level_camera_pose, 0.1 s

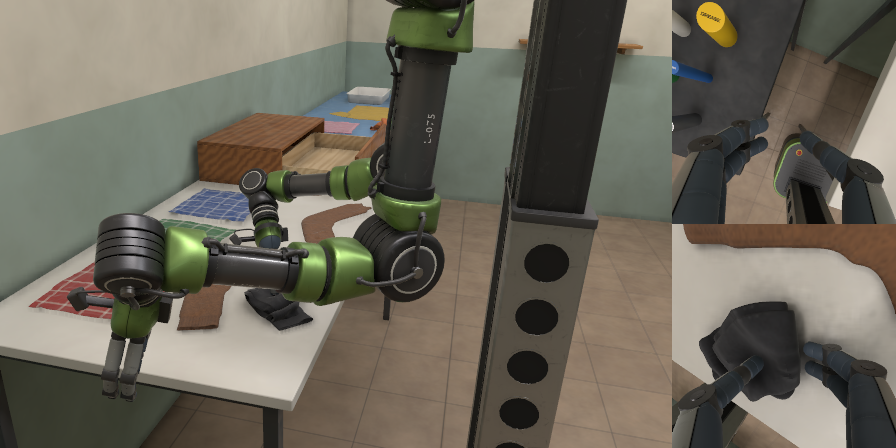R -130 614 1146, 9 96 -28, -29 29 91, 44, tips 0 -31 145, 12 29 146, -12 30 146. L -271 492 645, -21 98 -1, -3 0 100, 34, tips 0 26 145, 12 -25 147, -12 -25 147. Base. Camera 642, 1 37 93, 100 -3 0
R468653537509596472471529591044t500500500i500500500m500500500 L432623411479598499497500600034t500500500i500500500m500500500 B500500500

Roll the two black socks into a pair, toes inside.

R468654537508596472471529591043
